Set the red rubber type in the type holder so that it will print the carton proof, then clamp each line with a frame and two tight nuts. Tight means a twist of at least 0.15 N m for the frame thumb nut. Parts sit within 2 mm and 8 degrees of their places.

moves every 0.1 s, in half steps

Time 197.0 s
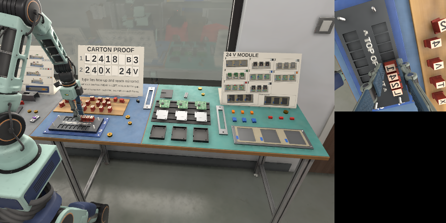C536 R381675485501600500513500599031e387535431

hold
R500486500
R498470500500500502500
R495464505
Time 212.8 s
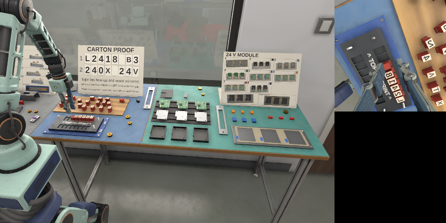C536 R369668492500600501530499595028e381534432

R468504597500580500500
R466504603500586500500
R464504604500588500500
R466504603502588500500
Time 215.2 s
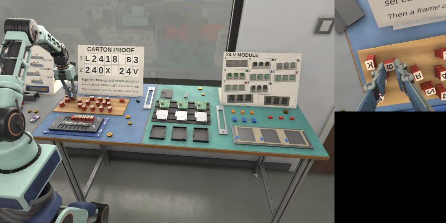C536 R354678536500600500600500495020e363561462

R500452498500500500490
R500446496500502500500
R503454490500510498500
R507476471502530496500
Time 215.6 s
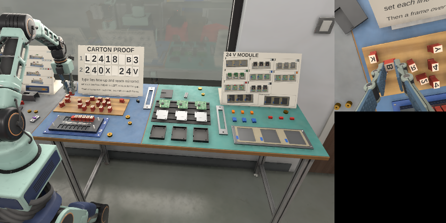C536 R354668536500600501600500492020e363555458

R510490447505550495500
R515498427507568491500
R516500417507582489500
R516500413506586487500
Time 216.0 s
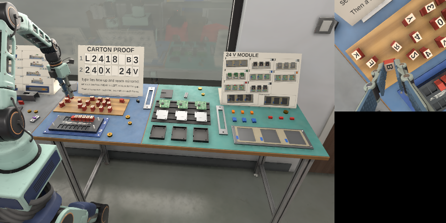C536 R357666521508600505584496446020e356544447

R518500412504586486500
R519500410500588486500
R517500409498588486500
R516502413496584485500
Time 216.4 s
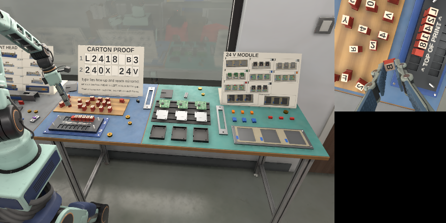C536 R361666501519598497533491406020e346538438

R515504421493578487500
R511510443493558491500
R508516465495536493500
R504514482496516498500e501506506
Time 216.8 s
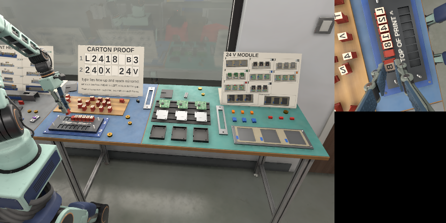C536 R363668489522596485490487401020e342539437

hold
R500500500500500500500
hold
hold
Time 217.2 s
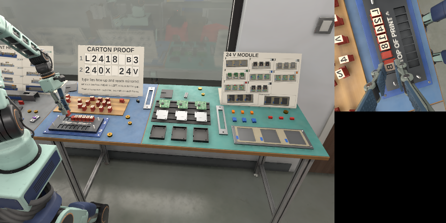C536 R364669487522596483486486402020e342539437

R500516500
R498530500
R498530500
R498518500
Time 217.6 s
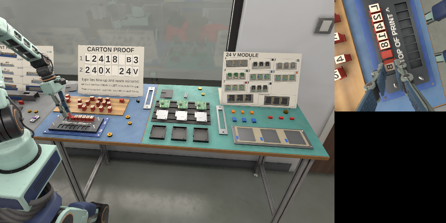C536 R363674488523596483486486402020e341541440

R498510502
R498506504
R495502505504500504500
R495502505507500509500
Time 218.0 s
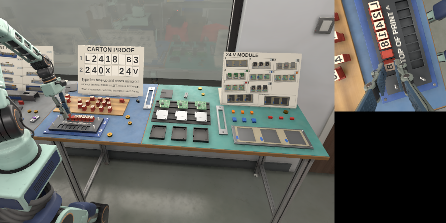C536 R363675488522596484486487402020e341542441

R498504504512500518500
R500504500517500524500
R502506496521500529500
R505506495519498524500
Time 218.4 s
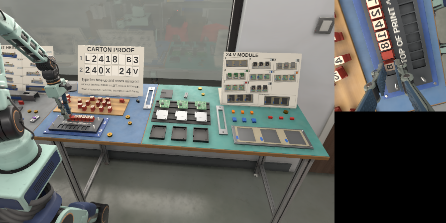C536 R365676487509599493487495401020e352536437

R502504496510498515500
hold
hold
R500500500
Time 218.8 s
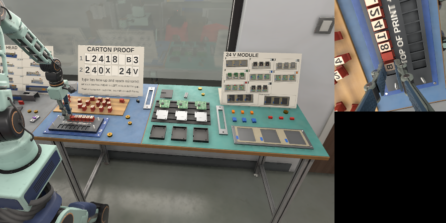C536 R365676487500600500488500401020e356535435

hold
hold
hold
R500500500500500500511
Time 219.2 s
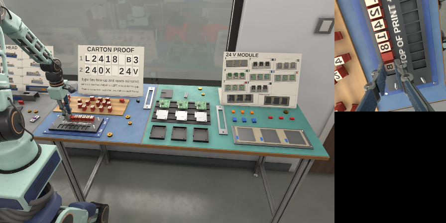C536 R365676487500600500488500401020e357535435

hold
hold
hold
R500498500
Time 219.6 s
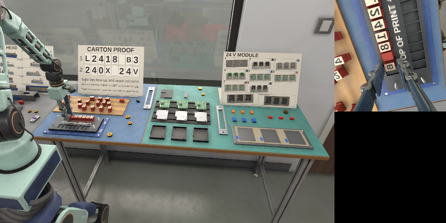C536 R365676487500600500488500401031e357535435

R498482500
R498462500
R505460509500492500500
R514472522500482500500
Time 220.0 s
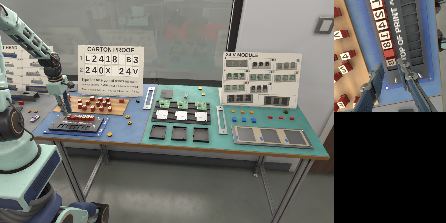C536 R366669488500600500492500400031e357532431

R531488546500460498500
R548498570500436498500
R558502585500422500500
R564504592500416500500
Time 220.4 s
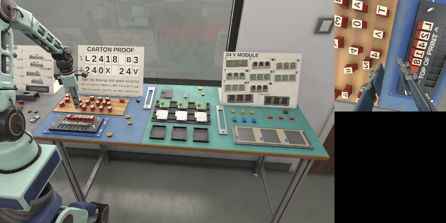C536 R376668504500600500541500409031e364537439

R565504594500414500500
R563504594500414498500
R562502592502416498500
R558502587502420500500
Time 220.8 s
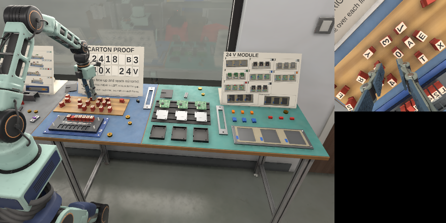C536 R390669524500600499587500451031e376548451

R548502570502436500500
R531502546502458498500
R514500522502478498500
R503500506
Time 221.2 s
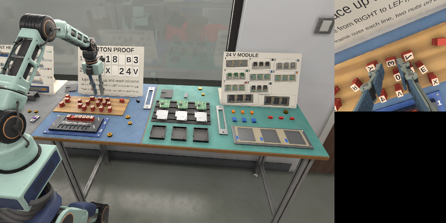C536 R396670532500600499597500477031e382557457

hold
hold
hold
R500508500
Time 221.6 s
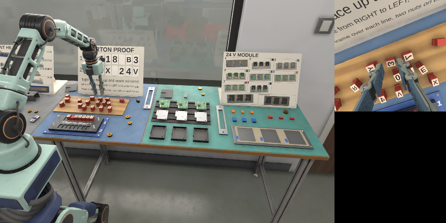C536 R396670532500600500597500476031e382556457

R500516500
R500528500
R500534500
R500530500
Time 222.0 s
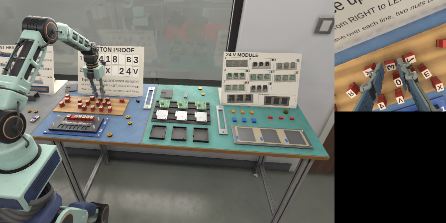C536 R396676532500600500597500476031e383559458

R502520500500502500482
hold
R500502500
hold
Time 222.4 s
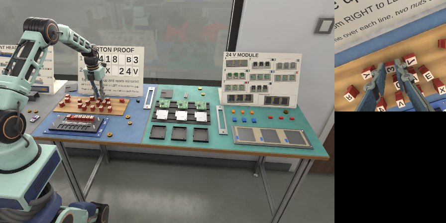C536 R396678532500600500597500476021e383560459

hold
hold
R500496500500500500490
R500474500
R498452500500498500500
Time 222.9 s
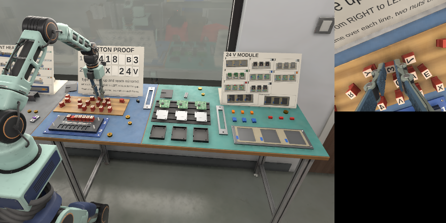C536 R396674532500600500597500476021e383559458

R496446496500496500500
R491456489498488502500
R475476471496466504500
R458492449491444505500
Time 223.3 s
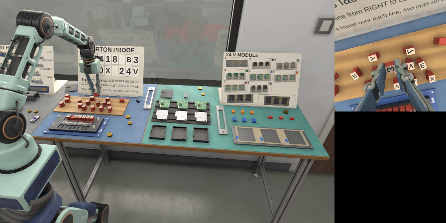C536 R393666529499600499599501488021e382553454

R441500433489428505500
R432500424485418504500
R431500421484414502500
R431502419482412500500
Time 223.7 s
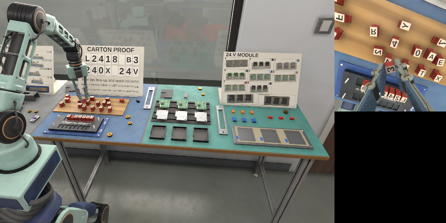C536 R378666511501599488584506553020e380547448

R431502419482412496500
R433500422485414494500
R434500426487418494500
R440502431489424493500
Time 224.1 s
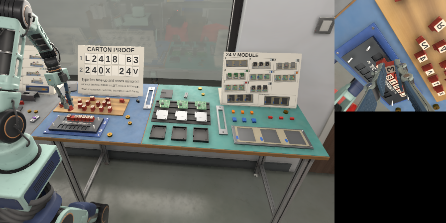C536 R363666494515597483536511593020e373541443

R456510448491444493500
R473516469495466495500
R487512486496484500500
hold
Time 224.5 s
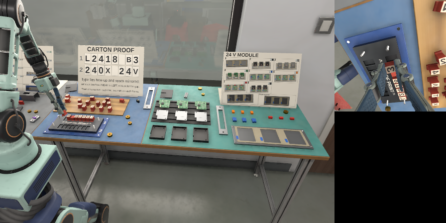C536 R358669488522596484513514598020e368539442

R500500500
hold
R500504500
R500518500
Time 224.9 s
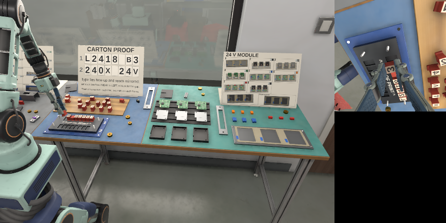C536 R358669488522596483514514598020e368540442

R500530498
R500528500
R500518500
R500510502e505508509
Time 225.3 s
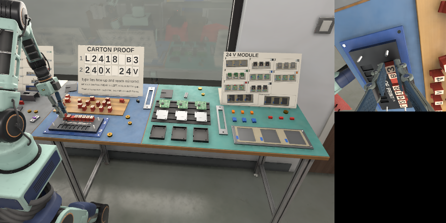C536 R358675488522596483514514598020e368542446

R498506504e505504505
R495502505504500502500e504500500
R496502504505500507500
R500502502512500516500
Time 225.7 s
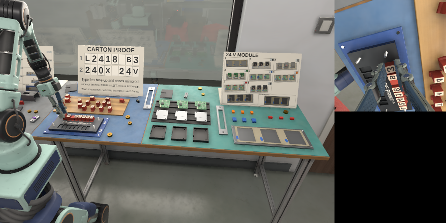C536 R358675488519597486514512598020e370542446

R502504498519498524500
R505504495521498527500
R507504495517500524500
R504504496508500515500
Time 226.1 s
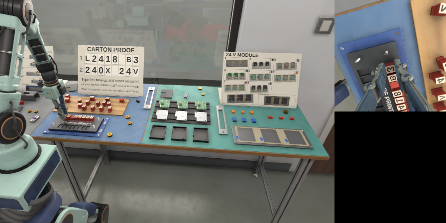C536 R360676487502600499512500599020e378537437

hold
hold
R500500500500500500500
hold
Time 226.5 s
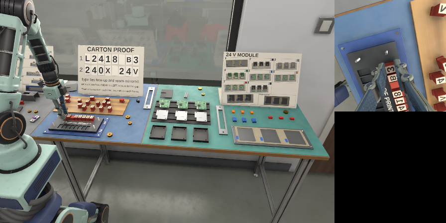C536 R360676487500600500512500599020e380536436

hold
hold
R500500500500500500511
hold
hold
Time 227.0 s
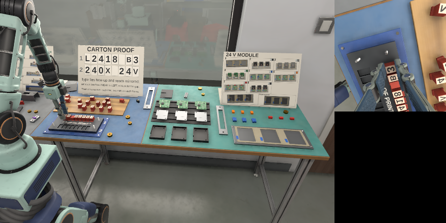C536 R360676487500600500512500599023e380536436

hold
hold
R500486500
R500468500
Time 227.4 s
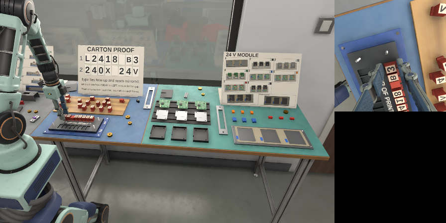C536 R360675487500600500512500599031e380536436

R497462506500502498500
R490468515500504500500
R479484538500512500500
R468498563500518500500
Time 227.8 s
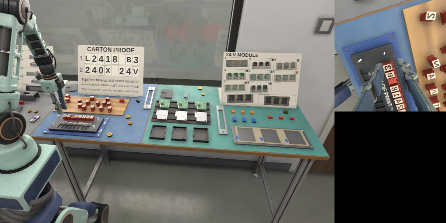C536 R358668491500600501517499599031e378534434

R458504582498522500500
R453504589500526500500
R455504589502526500500
R456504585502524500500
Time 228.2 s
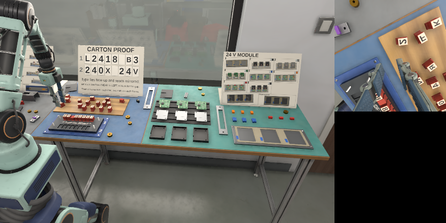C536 R348669510500600500534500594031e373543447

R466504566502520500500
R477502542502514500500
R489500521
hold
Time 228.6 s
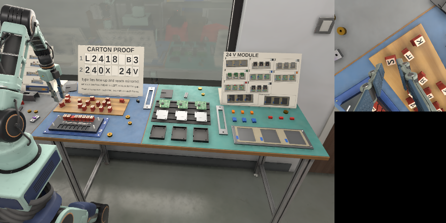C536 R343669520500600500544500590031e369550453

hold
hold
R500506500
R500516500
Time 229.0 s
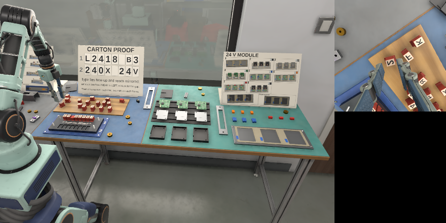C536 R343670520500600500544500590031e369550453

R500528500
R500536502
R502532502
R502520500
